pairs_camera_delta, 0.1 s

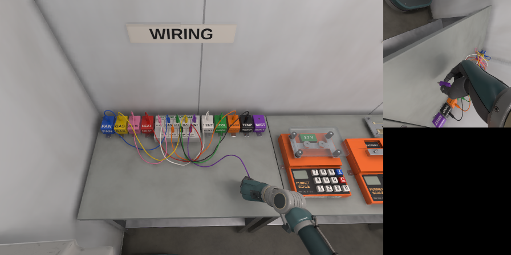R 234 219 864, 22 -20 95, -94 23 27, 2, tips 17 35 124, 16 59 125, 7 45 62, -10 43 56, -22 42 51. Base. Camera 910, 1 -54 -84

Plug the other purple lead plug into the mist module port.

position x=+37 y=+6 z=+19 rotation rx=+3.2 ry=+1.3 rz=-8.0 grip=-2 thumb thumb_x=+1 thumb_y=+12 thumb_z=-4 index index_x=+2 index_y=-13 index_z=-5 middle middle_x=+0 middle_y=+0 middle_z=+0 ring ring_x=+0 ring_y=+0 ring_z=+0 little little_x=+1 little_y=-1 little_z=+1 | base forward=+0 left=+0 turn_left=+0.0
